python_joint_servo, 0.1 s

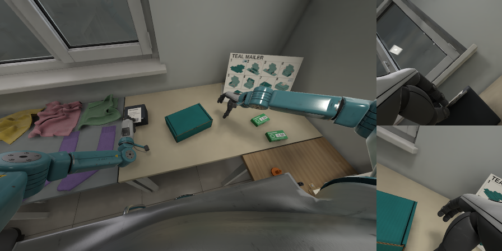R joints 60 65 -81 106 35 -37 75, 511 -288 151, 11 28 -95, 99 -10 8, 84, tips 15 -3 125, 22 97 125, 4 96 125. L joints 61 28 -121 74 -43 -75 141, 580 193 82, 80 0 -60, -60 0 -80, 0, tips 15 -39 123, 21 -53 126, 4 -54 125. Torso joints 380. Base. Head -13 56. Camera 114 -16 644, 55 -12 -82, -22 -98 0
right.servo_j([1.048, 1.142, -1.416, 1.849, 0.618, -0.648, 1.301])
right.gripper.move(0.084)
right.move_thumb(0.015, -0.003, 0.125)
right.move_index(0.022, 0.097, 0.125)
right.move_middle(0.004, 0.096, 0.125)
left.servo_j([1.069, 0.481, -2.111, 1.298, -0.757, -1.317, 2.464])
left.gripper.move(0.000)
left.move_thumb(0.015, -0.039, 0.123)
left.move_index(0.021, -0.053, 0.126)
left.move_middle(0.004, -0.054, 0.125)
torso.move(0.380)
base.move(0.000, 0.000, 0.000)
head.move(-0.220, 0.971)

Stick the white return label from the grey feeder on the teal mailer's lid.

right.servo_j([1.051, 1.143, -1.416, 1.850, 0.622, -0.651, 1.298])
right.move_thumb(0.015, -0.003, 0.124)
right.move_index(0.021, 0.097, 0.125)
left.servo_j([1.085, 0.477, -2.134, 1.304, -0.736, -1.318, 2.469])
left.move_thumb(0.016, -0.052, 0.119)
left.move_index(0.020, -0.041, 0.121)
left.move_middle(0.004, -0.049, 0.123)
torso.move(0.378)
